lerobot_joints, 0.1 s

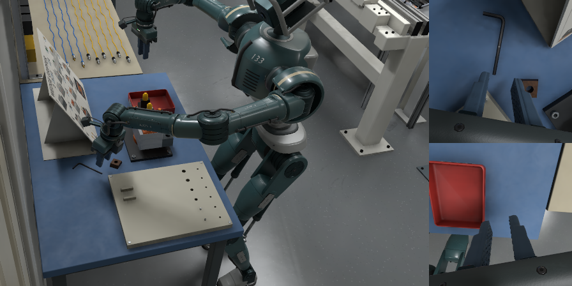R joints 86 74 -76 115 -86 100 -156, 390 -341 164, 0 0 -100, 30 -95 0, 25. L joints 89 16 -104 57 98 -64 -8, 623 86 42, 16 -16 -97, -74 -67 -1, 30. Torso joints 412. Base. Camera 821 1250 1155, -34 -68 -65, -93 34 13
{"right_j1.pos": 86.2, "right_j2.pos": 73.9, "right_j3.pos": -75.5, "right_j4.pos": 114.9, "right_j5.pos": -86.3, "right_j6.pos": 100.1, "right_j7.pos": -156.3, "right_grip.pos": 22, "left_j1.pos": 88.6, "left_j2.pos": 15.9, "left_j3.pos": -103.7, "left_j4.pos": 56.9, "left_j5.pos": 98.0, "left_j6.pos": -64.4, "left_j7.pos": -8.1, "left_grip.pos": 28, "t1.pos": 412.2, "forward.pos": 0.0, "left.pos": 0.0, "turn_left.pos": 0.0}

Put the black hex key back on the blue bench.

{"right_j1.pos": 85.6, "right_j2.pos": 73.9, "right_j3.pos": -75.1, "right_j4.pos": 115.0, "right_j5.pos": -86.5, "right_j6.pos": 100.1, "right_j7.pos": -156.3, "right_grip.pos": 22, "left_j1.pos": 95.3, "left_j2.pos": 15.6, "left_j3.pos": -104.2, "left_j4.pos": 60.7, "left_j5.pos": 101.1, "left_j6.pos": -75.0, "left_j7.pos": -9.2, "left_grip.pos": 36, "t1.pos": 413.4, "forward.pos": -0.2, "left.pos": -0.1, "turn_left.pos": 0.0}
